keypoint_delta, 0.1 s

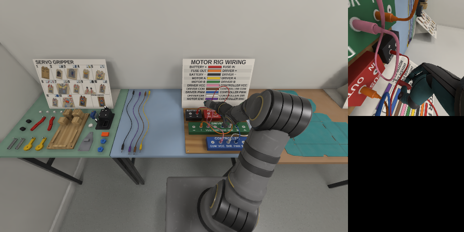R 213 588 555, 28 57 77, -93 -5 38, 0, tips 14 29 90, 16 46 91, 5 38 53. Base. Head 0 52. Camera 702, 0 79 62, 100 0 0

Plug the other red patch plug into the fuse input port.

R497508500495496504504496500t503517490i504484488m500500500 B500500500
